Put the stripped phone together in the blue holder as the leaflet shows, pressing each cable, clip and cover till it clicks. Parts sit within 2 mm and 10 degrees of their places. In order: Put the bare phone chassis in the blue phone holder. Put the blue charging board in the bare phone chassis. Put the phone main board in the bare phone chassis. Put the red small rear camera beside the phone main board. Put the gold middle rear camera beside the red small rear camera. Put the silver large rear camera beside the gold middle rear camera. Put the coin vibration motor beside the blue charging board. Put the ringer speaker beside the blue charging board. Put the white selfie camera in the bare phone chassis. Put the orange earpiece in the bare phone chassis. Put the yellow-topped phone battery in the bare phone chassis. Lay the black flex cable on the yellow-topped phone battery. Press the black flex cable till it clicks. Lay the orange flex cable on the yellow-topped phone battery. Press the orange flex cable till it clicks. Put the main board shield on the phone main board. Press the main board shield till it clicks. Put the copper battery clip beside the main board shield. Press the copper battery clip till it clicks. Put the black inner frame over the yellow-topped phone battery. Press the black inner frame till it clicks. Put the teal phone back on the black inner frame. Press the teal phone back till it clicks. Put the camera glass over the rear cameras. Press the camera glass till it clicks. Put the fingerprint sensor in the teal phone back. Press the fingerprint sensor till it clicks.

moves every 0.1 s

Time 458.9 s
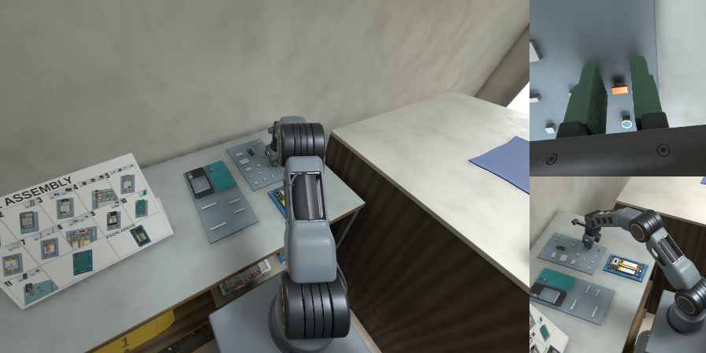C546 R515667428490598517588500548023e522574346 E471547

R500504501
hold
hold
hold
R499500499
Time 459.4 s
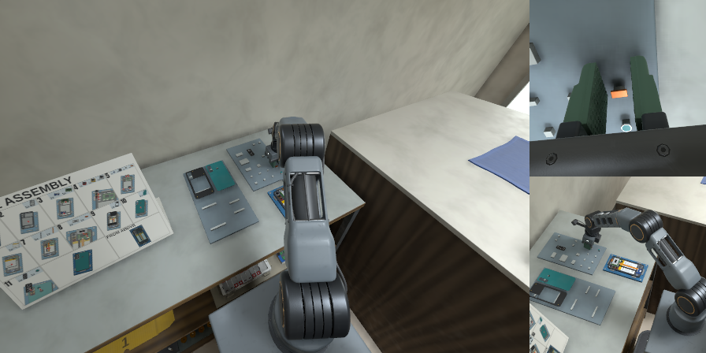C546 R515668428490598518588500548023e522575346 E471547

hold
hold
hold
R500500500500500501488
hold
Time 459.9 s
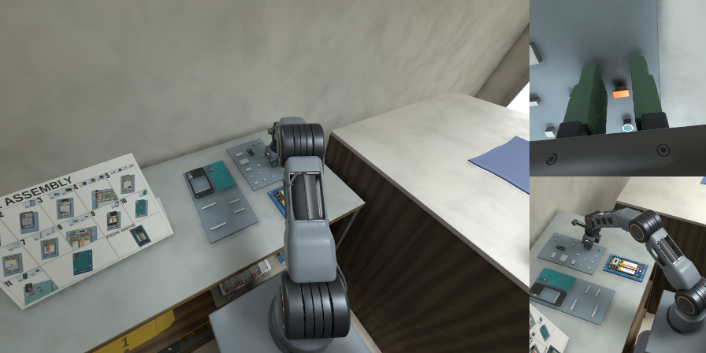C546 R514668428490598518588501548023e522575346 E471547

hold
hold
hold
hold
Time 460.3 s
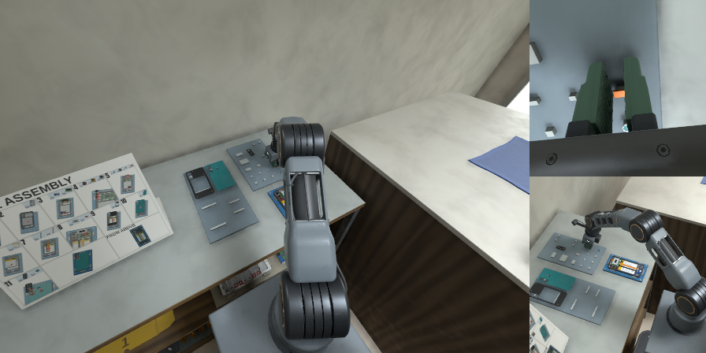C546 R514668428489598518588501548014e522575346 E471547

R500498499
R501492498
R502485494500500499497
R506480482
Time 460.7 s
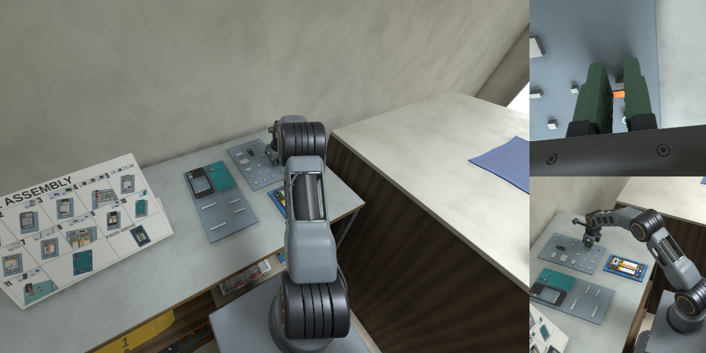C546 R515665427490598518588500548013e522572345 E471547

R511478468
R515483457
R517491452500500499500
R517499451
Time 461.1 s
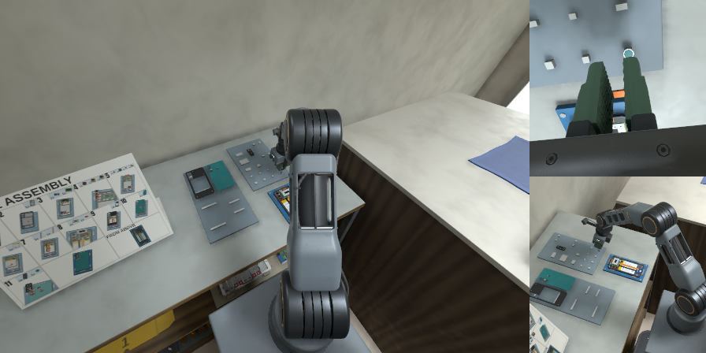C546 R520658411491598518588499548013e524558333 E471547

R517503452
R515507456
R513509463500500499500
R509513474
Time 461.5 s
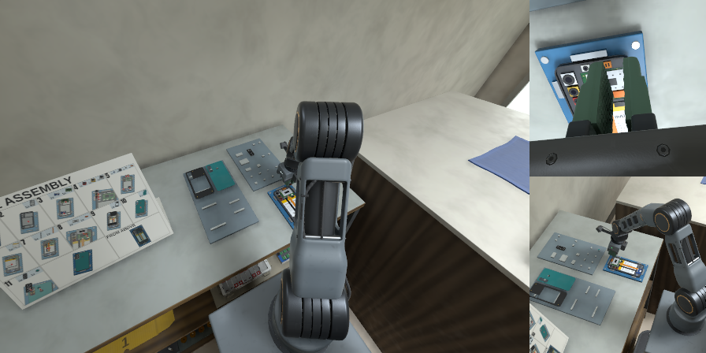C546 R527660392491598519588498548013e527550324 E471547

R506515483
R503514492
R501510497
R500505500
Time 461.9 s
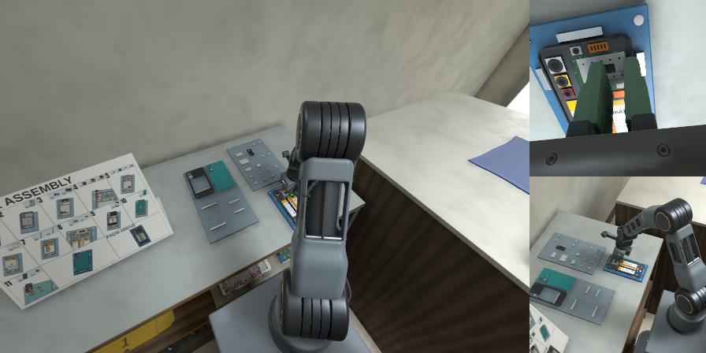C546 R528665388492598519588498548013e528551324 E471547

R500502500
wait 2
R500501500
R500502500
R500502500499501500500
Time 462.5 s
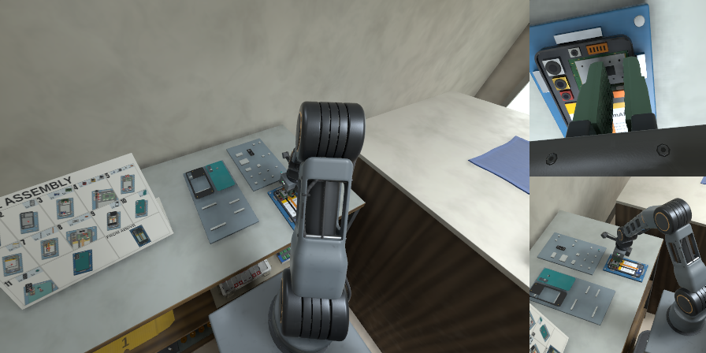C546 R528666388492598518588498548013e528551325 E471547

R500502500499501500504
R500502500500500500500
R500500501
R500498500
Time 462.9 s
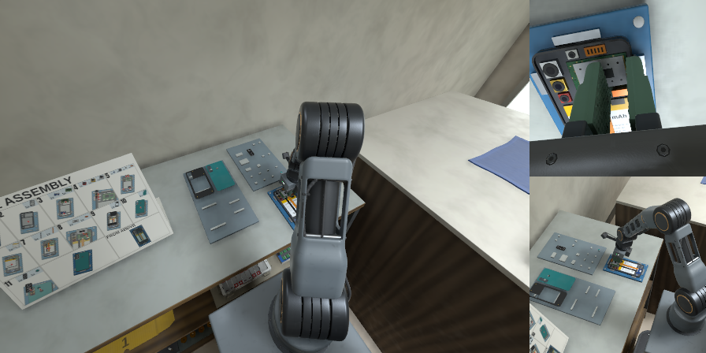C546 R528667388492598518588498548017e528551325 E471547

R500495500
R499496501500500501500
R499498502500500502483
R500501501
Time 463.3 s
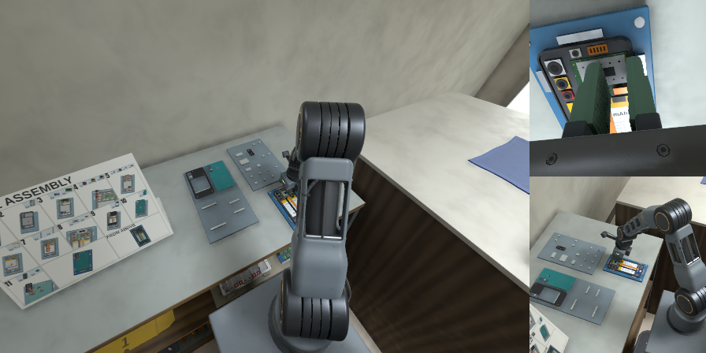C546 R528665388491598518588500548017e528551325 E471547

R500501500
hold
hold
hold
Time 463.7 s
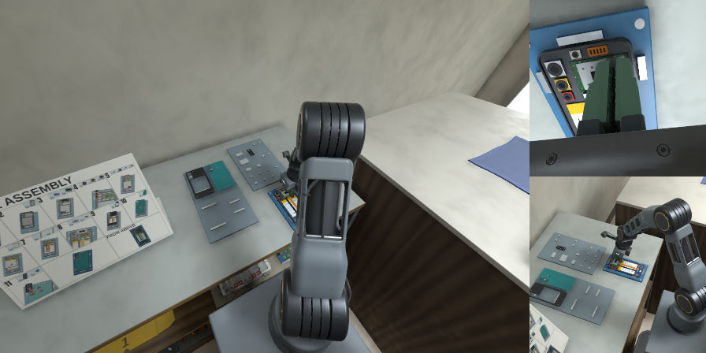C546 R528666388490598518588500548000e528551325 E471547

hold
hold
hold
R500503500
R500507500
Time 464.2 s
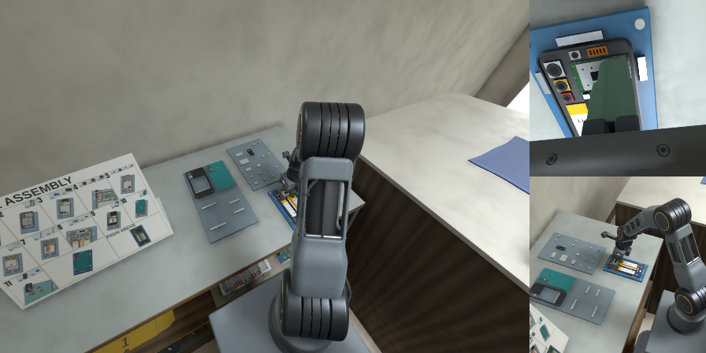C546 R528667388490598518588500548000e528551325 E471547

R499513500
R499517501
R499518501
R499516501499499501500
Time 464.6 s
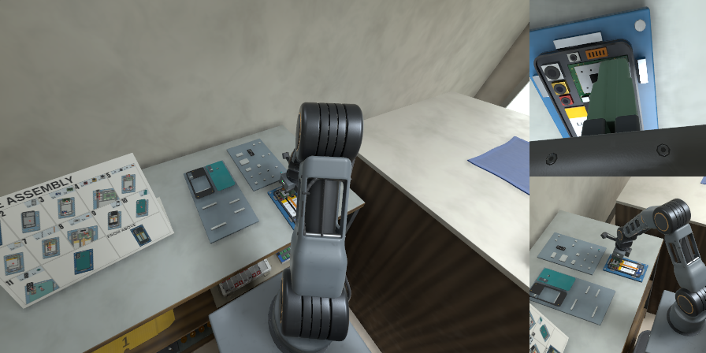C546 R528667389491598518588499548000e528552328 E471547

R499509500
R500501500
R500497499
R500495499
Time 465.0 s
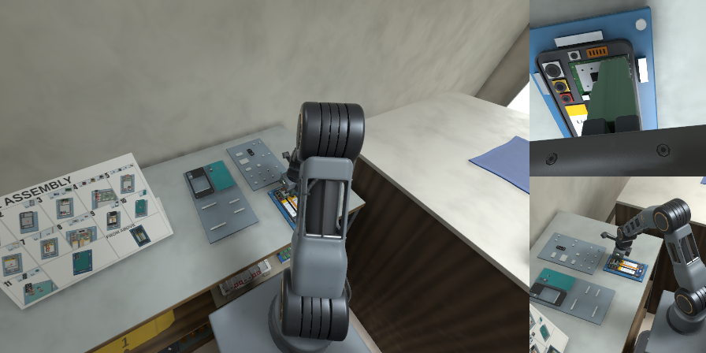C546 R528666388490598517587501548000e528552326 E471547

R500495500
hold
hold
hold
R495495500500500500516
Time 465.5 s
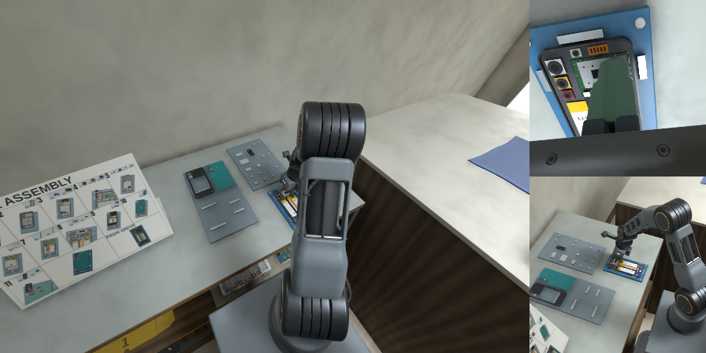C546 R528665388490598518588501548000e528551325 E471547

R487490501
R473488503
R460489504
R451491505
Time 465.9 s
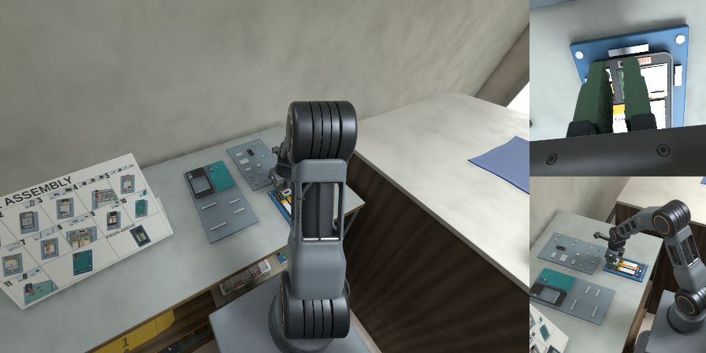C546 R515661389490598518588500548016e524549323 E471547

R448493505499500500500
R447496505
R447498505
R447498505500500500500
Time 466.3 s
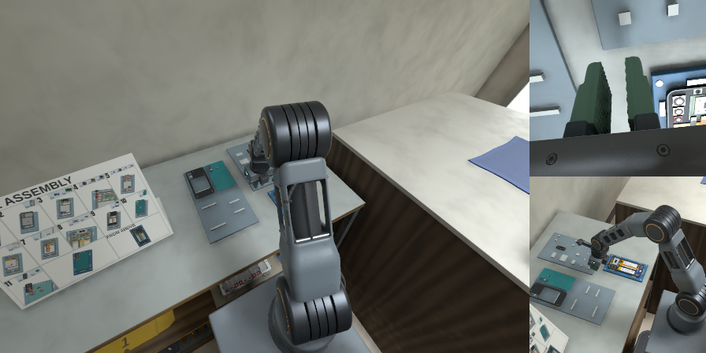C546 R493659392490598517588500548016e514551323 E471547

R447498506
R447499506499500500500
R447500505
R447501505
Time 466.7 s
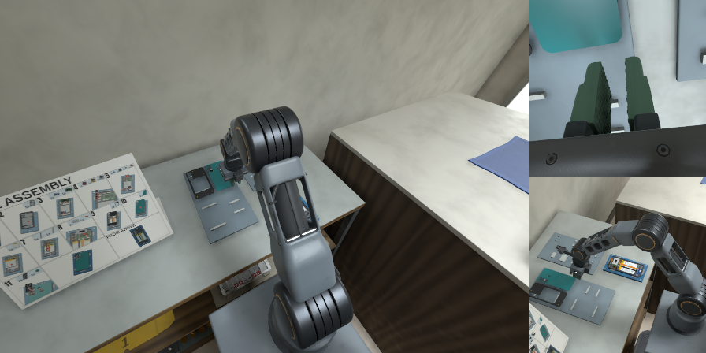C546 R471659394491598516588500548016e504555325 E471547

R447501505500500500500
R447502505
R448502505499500500500
R449503505
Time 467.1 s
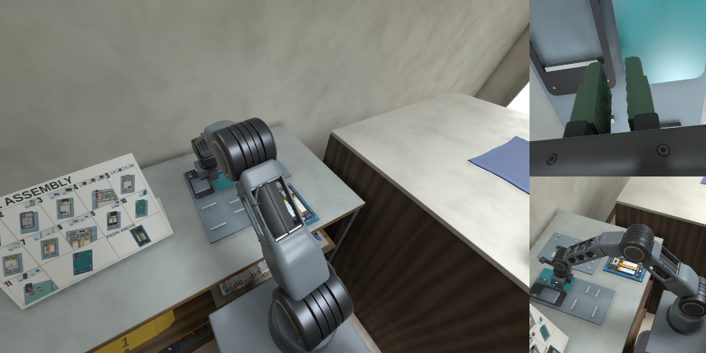C546 R449660396492599515588500548016e493563328 E471547

R450504506500500500500
R455506505
R461507504500500500500
R471510503
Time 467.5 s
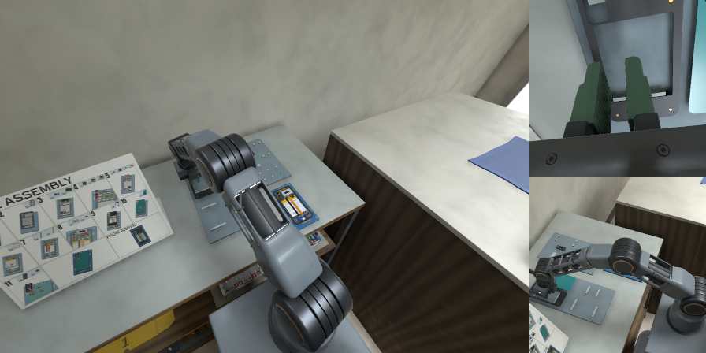C546 R431662398492599514588500548016e483574331 E471547

R479512502
R489511501
R496508501
R500505501
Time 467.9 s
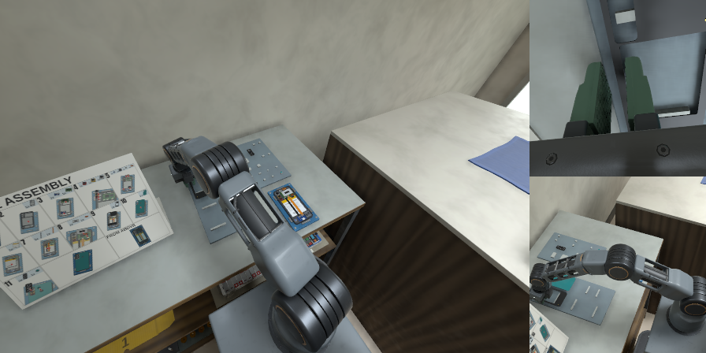C546 R427667398492599514588500548016e479580332 E471547

hold
R500500500
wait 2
R501501500
R501503499
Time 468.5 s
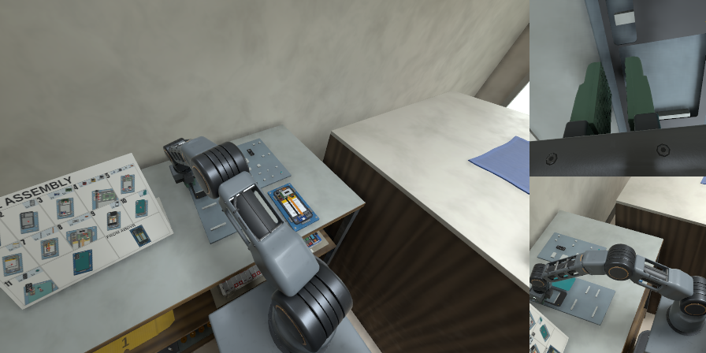C546 R427667398492599515588500548016e479580332 E471547

R501504499
R500503500
hold
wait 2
R500500500500500500491
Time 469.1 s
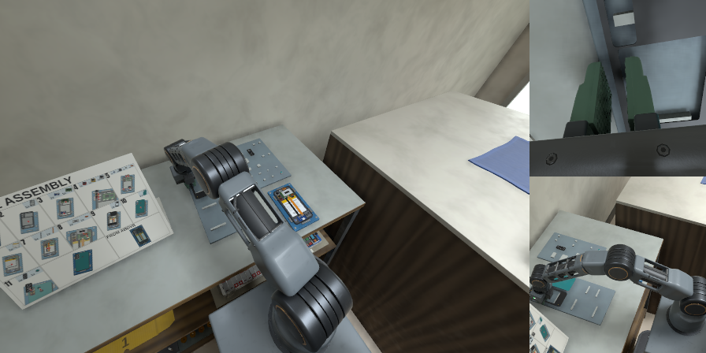C546 R427668398492599515588500548016e479580332 E471547

hold
hold
hold
hold
hold
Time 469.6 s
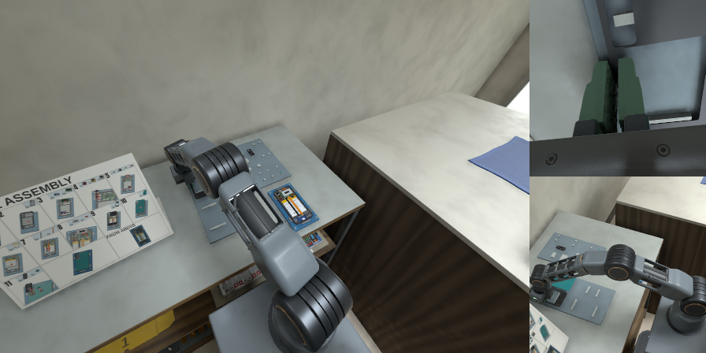C546 R427668398492599515588500548006e479580332 E471547

R503496499500500500497
R507489498
R518483495
R533482490500500500508
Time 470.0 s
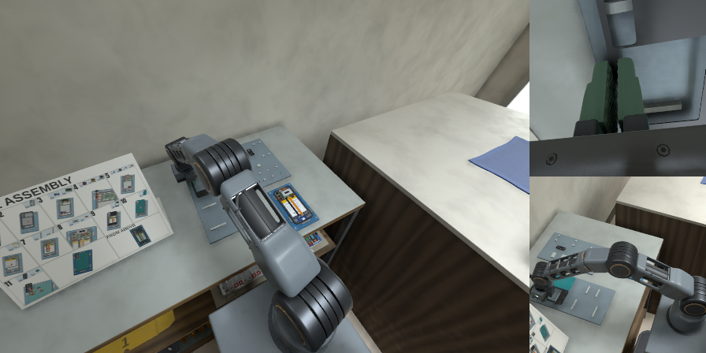C546 R430664397492599515588500548006e481575331 E471547

R545484486
R552487485
R554492484
R555495484
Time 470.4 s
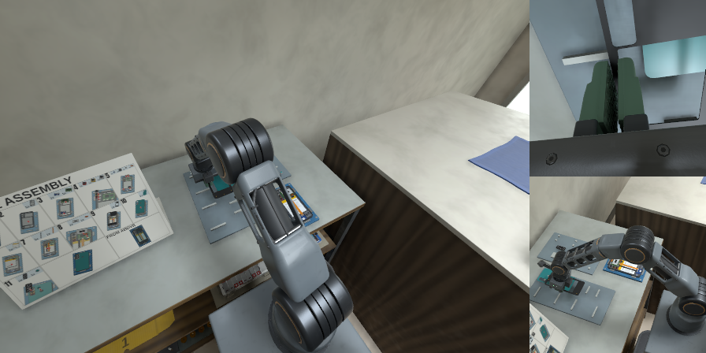C546 R450659391492599515588500548006e493560326 E471547

R555497484
R555498484
R555499484
R556500484
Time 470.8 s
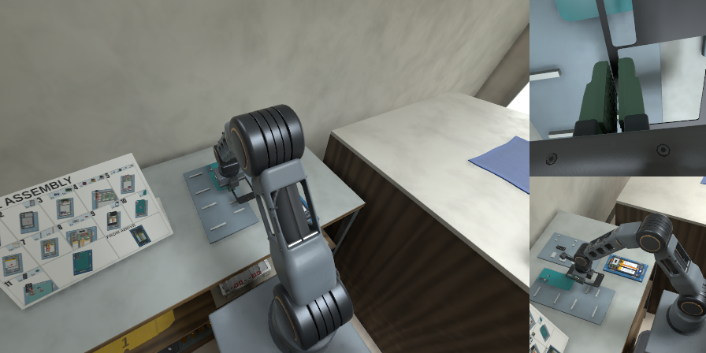C546 R473658384492599515588500548006e505551320 E471547

R556501484
R554502484
R554503484
R554504484
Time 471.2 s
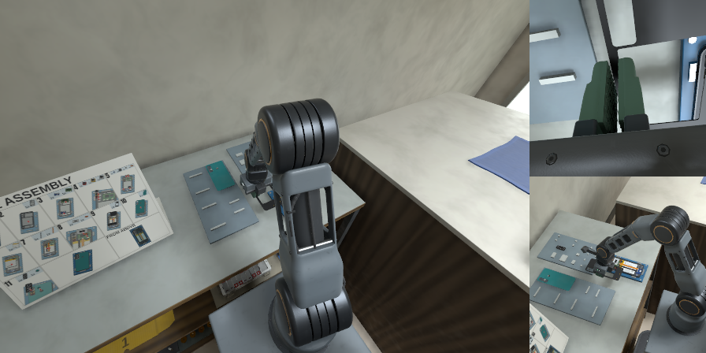C546 R496658378491599515588500548006e515545315 E471547

R552505485
R546506487
R538509490
R529511492
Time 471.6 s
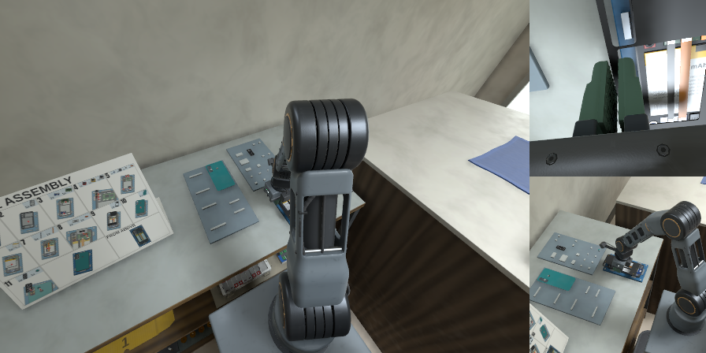C546 R516661372491599515588500548006e523544313 E471547

R519512495
R509511498
R502508500
R500504500
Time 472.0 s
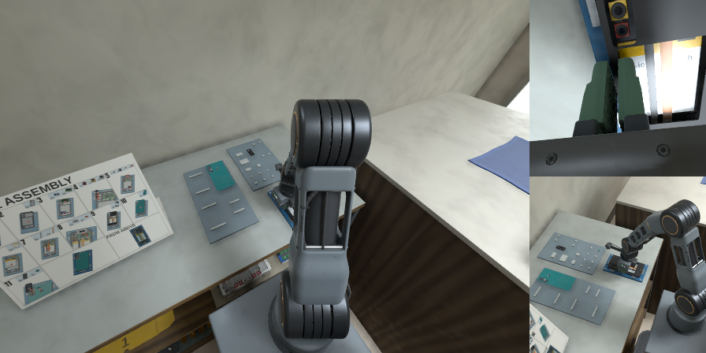C546 R521665370492599515588500548006e525545315 E471547

hold
hold
R499501501
R499503501
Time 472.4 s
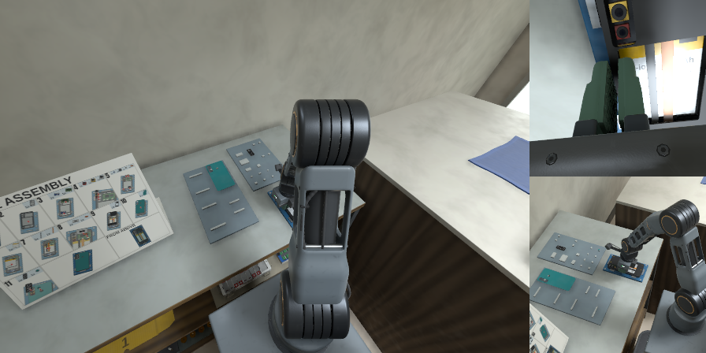C546 R521666370492599515588500548006e525545316 E471547

hold
R500503500500500500510
R500502500500500500504
hold
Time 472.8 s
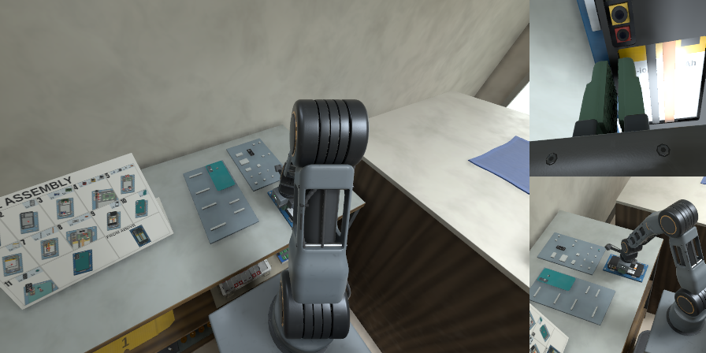C546 R521667370492599515588500548006e524546317 E471547

R500498500
R501495501500500500540
R506495506500500500540
R512498512500500500540
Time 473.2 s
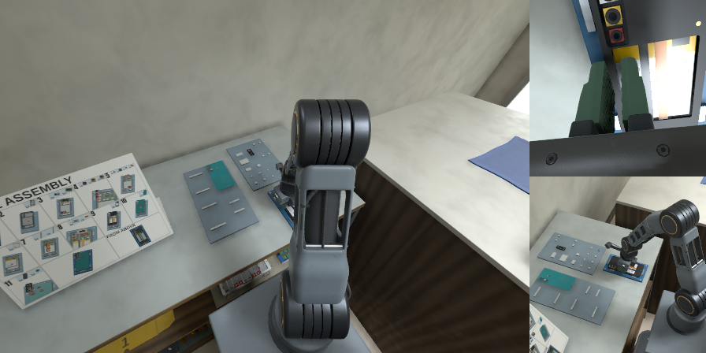C546 R522665372492599515588500548010e525545316 E471547

R516500516500500500540
R515500515500500500540
R509500509500500500540
R503500504500500500535
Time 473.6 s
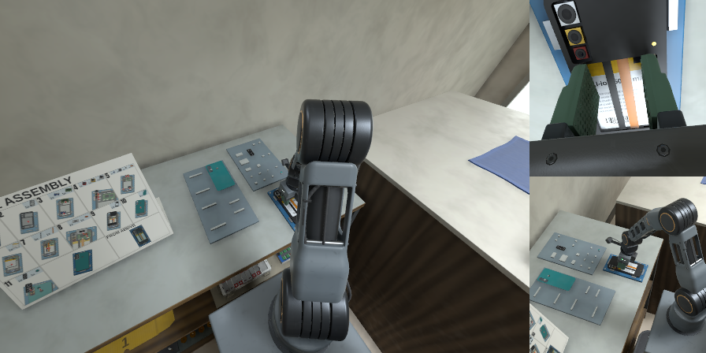C546 R527665377492599514588500548043e527547319 E471547

hold
R500500500
hold
hold
hold
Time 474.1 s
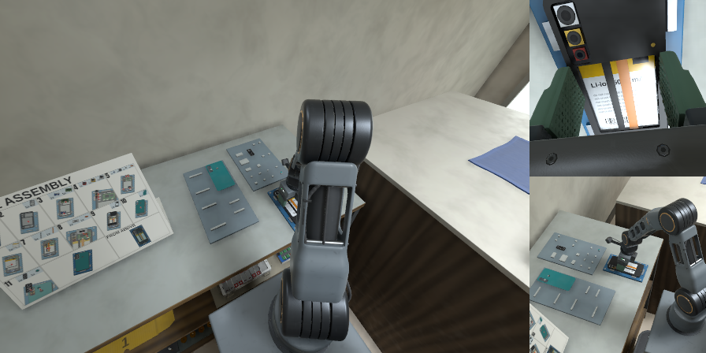C546 R527665377492599515588500548064e527547320 E471547

R500503500
R499507501
R499512501
R499517501
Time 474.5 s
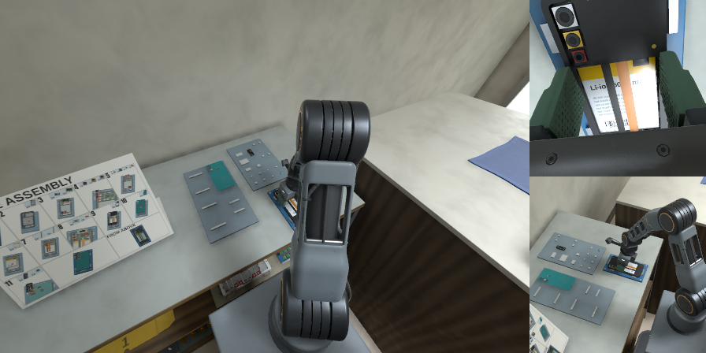C546 R527667378492599515588500548064e527548321 E471547

R499518501
R499516502
R499509501
R499501501
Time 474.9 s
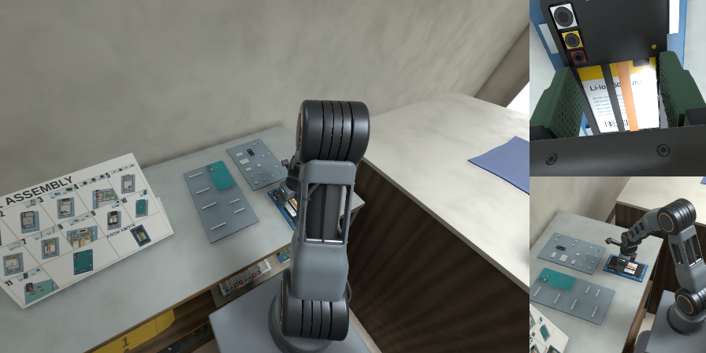C546 R527667377492599513588500548064e527548321 E471547

R499498501
R499495500
R500495500
hold
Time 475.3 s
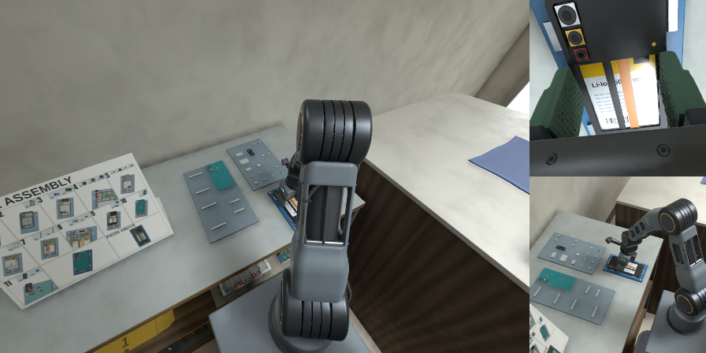C546 R527665377492599514588500548064e527547320 E471547

hold
hold
R495494502500500500523
R489489505
R475487512
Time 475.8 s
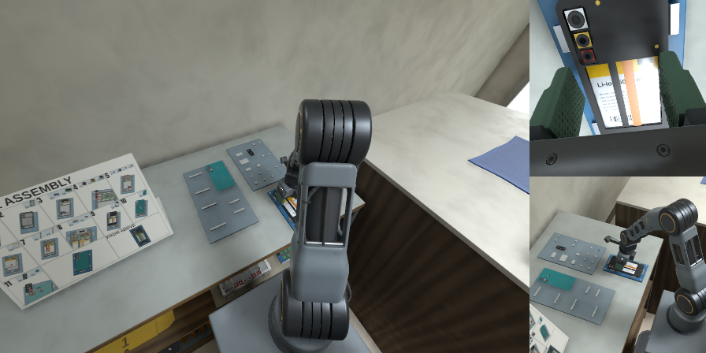C546 R525663378492599514588500548064e526547318 E471547

R463489519499500499500
R455492523
R452494524499500500500
R451496524499500500500
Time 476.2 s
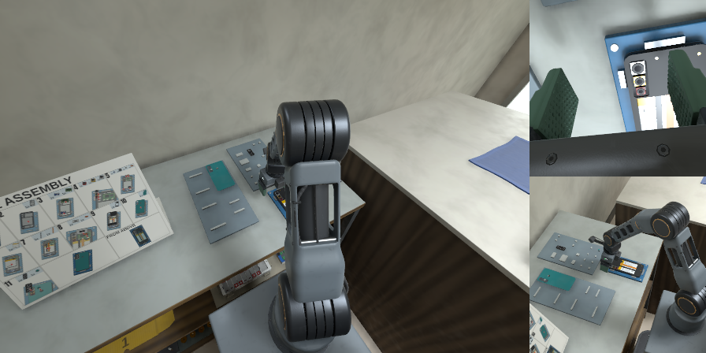C546 R508659387493599513588500548081e519549321 E471547

R451498524
R451500524499500500500
R452500524499500500500
R451501524499500500500
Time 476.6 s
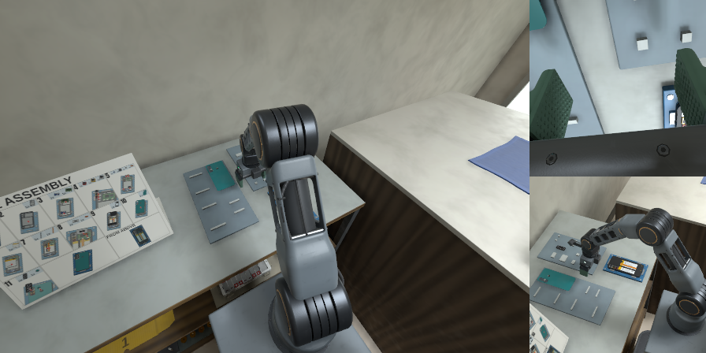C546 R487659397494599511588500548087e509555328 E471547

R451502524499500500500
R452504524499500499500
R453505524499500499500
R458506521499500500500
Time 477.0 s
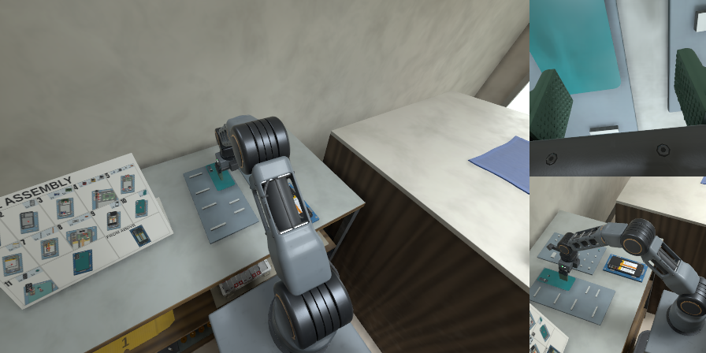C546 R467660407495599509588500548087e499567336 E471547

R464507518
R472510514
R480513510500500500500
R489512506
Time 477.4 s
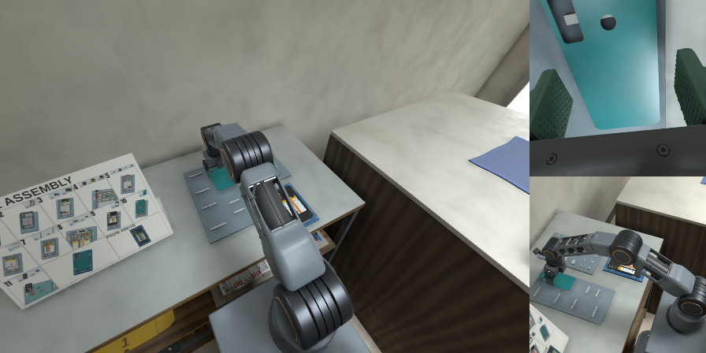C546 R455665413495600508588500548087e492579340 E471547

R497509503
R500505501
hold
hold
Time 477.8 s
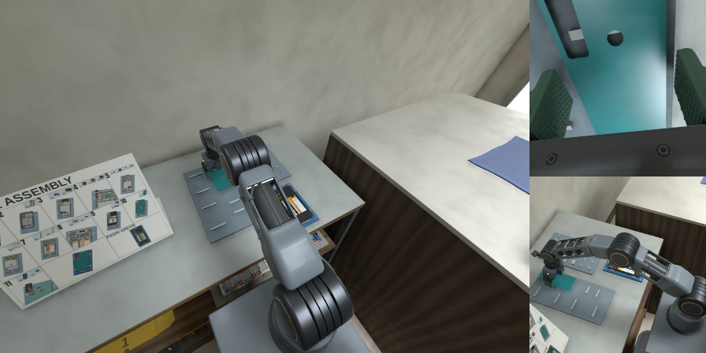C546 R453667414495600509588500548087e491581341 E471547

hold
R500501500
R500503499
R500504499
R500503500
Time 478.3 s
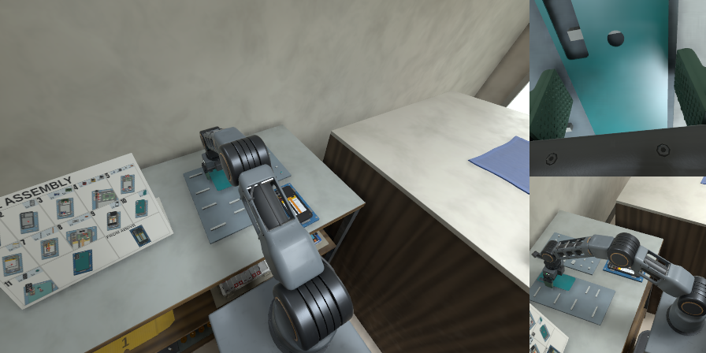C546 R454668414495600509588500548087e491581341 E471547

R500502500
hold
hold
hold
R500500500500500500488
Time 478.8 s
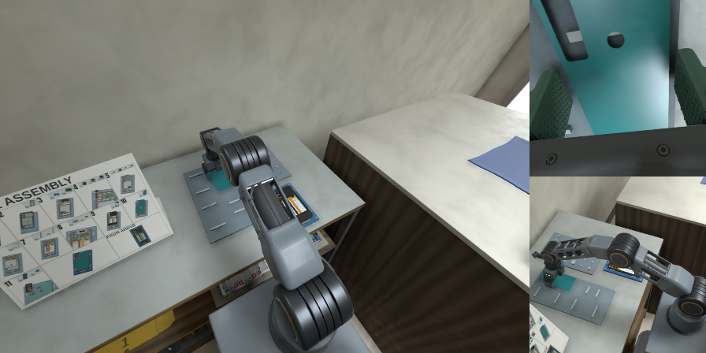C546 R454669414495600509588500548087e491582341 E471547

hold
hold
hold
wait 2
R502496500500500500497
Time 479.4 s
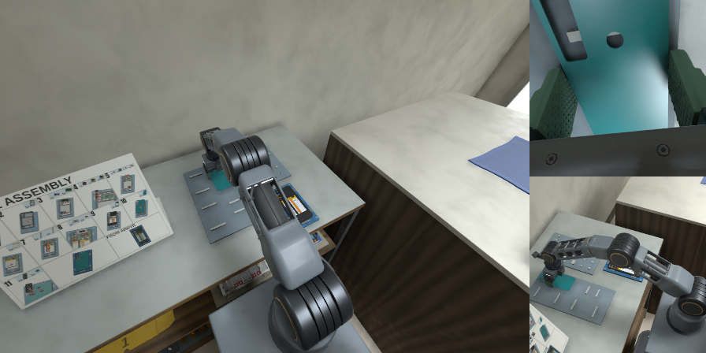C546 R453669414495600509588500548077e491582341 E471547

R504490498
R513484493
R526482485
R537483480
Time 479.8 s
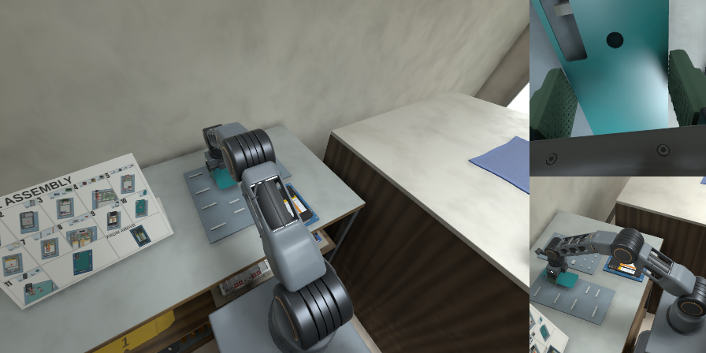C546 R459663411495599509588500548077e495574338 E471547

R543486476
R545491475
R547494474
R547496475
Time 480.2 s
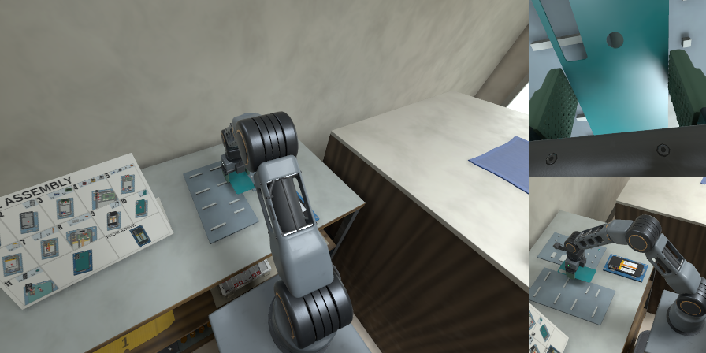C546 R478659401495599509588500548077e504559331 E471547

R547498475
R546499474
R546500474
R546501475
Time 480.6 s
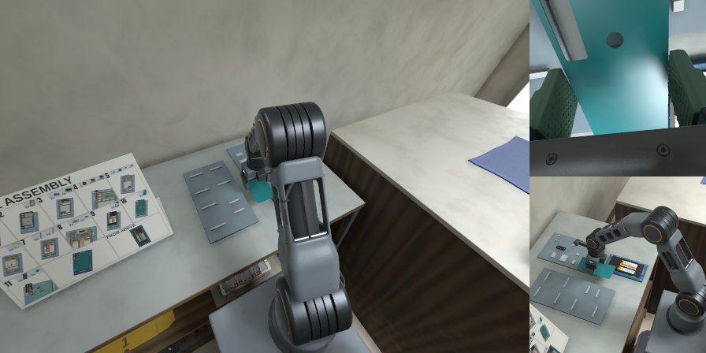C546 R497658390495599509588500548077e514551324 E471547

R547502475
R546503475
R545503475
R541505477
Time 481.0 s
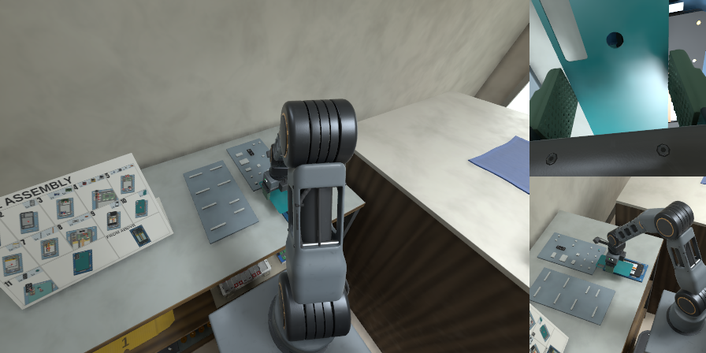C546 R516659379495599509588500548077e522546317 E471547

R537507480
R529509484
R522511489
R513512493
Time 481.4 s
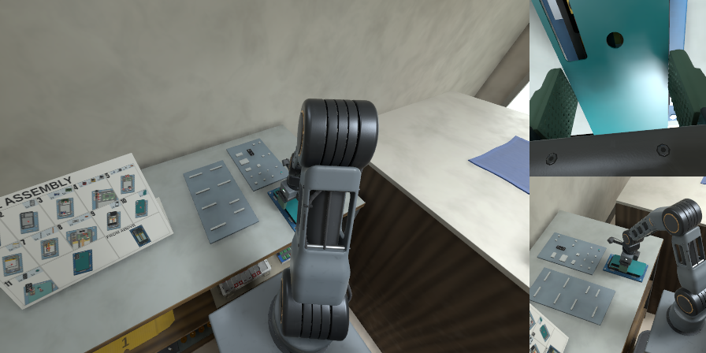C546 R529663372495599509588500548077e527545316 E471547

R506511497
R502507499
hold
hold
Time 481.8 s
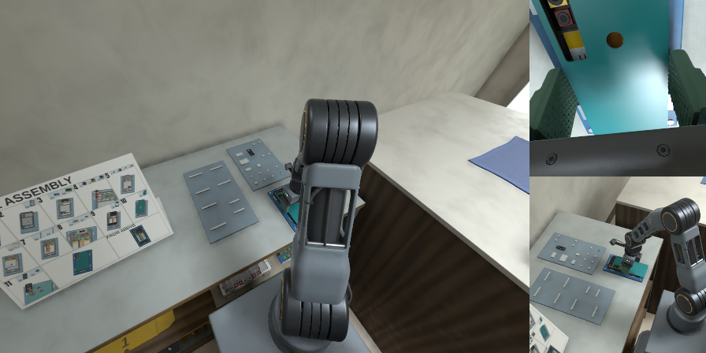C546 R531666371495599509588500548077e528546318 E471547

hold
R494499509
R490499516
R492502513
